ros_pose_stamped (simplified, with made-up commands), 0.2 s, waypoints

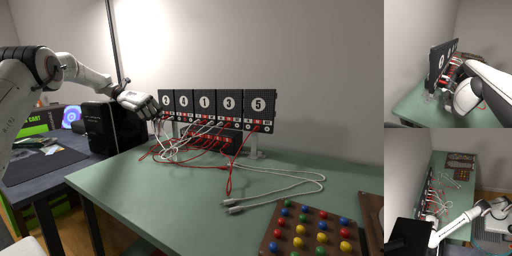R 723 265 898, 47 -20 -86, -1 -98 22, 0, tips 24 53 155, 27 78 157, 9 64 89, -15 61 79, -32 60 72. Base. Camera 131 -386 1097, 77 58 -28, 59 -81 -6
pose: {position: {x: 0.7228, y: 0.2650, z: 0.8980}, orientation: {x: 0.964, y: 0.021, z: 0.239, w: 0.110}}
gripper: {position: 0.0000}
thumb: {thumb_x: 0.0245, thumb_y: 0.0526, thumb_z: 0.1546}
index: {index_x: 0.0270, index_y: 0.0778, index_z: 0.1569}
middle: {middle_x: 0.0095, middle_y: 0.0638, middle_z: 0.0890}
ring: {ring_x: -0.0147, ring_y: 0.0609, ring_z: 0.0795}
little: {little_x: -0.0316, little_y: 0.0596, little_z: 0.0719}
base: {forward: 0.0000, left: 0.0000, turn_left: 0.000}

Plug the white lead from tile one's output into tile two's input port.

pose: {position: {x: 0.7268, y: 0.2640, z: 0.8967}, orientation: {x: 0.967, y: 0.006, z: 0.218, w: 0.130}}
gripper: {position: 0.0004}
thumb: {thumb_x: 0.0256, thumb_y: 0.0606, thumb_z: 0.1510}
index: {index_x: 0.0281, index_y: 0.0702, index_z: 0.1530}
middle: {middle_x: 0.0094, middle_y: 0.0639, middle_z: 0.0889}
ring: {ring_x: -0.0150, ring_y: 0.0612, ring_z: 0.0793}
little: {little_x: -0.0310, little_y: 0.0596, little_z: 0.0717}
base: {forward: -0.0002, left: 0.0000, turn_left: 0.000}
